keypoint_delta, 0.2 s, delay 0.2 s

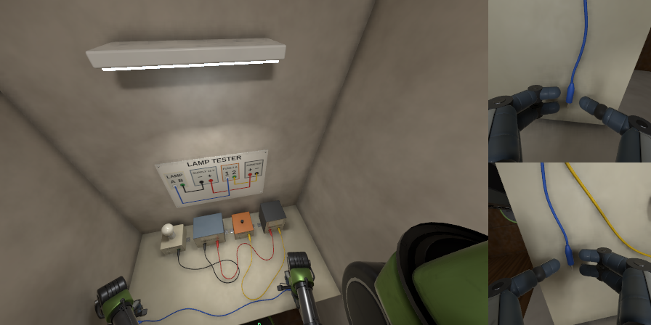R 221 953 158, -1 99 11, -16 -11 98, 24, tips 0 -21 129, 12 20 130, -12 20 130. L -452 954 46, -2 100 3, 22 3 -98, 25, tips 0 22 129, 12 -20 130, -12 -20 130. Base. Camera 1843, 0 68 73, 100 0 0

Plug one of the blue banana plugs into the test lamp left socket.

R502500501500501496498500505t500500500i500501500m500500500 L502500500500501496498501505t500501500i500499500m500499500 B500500500
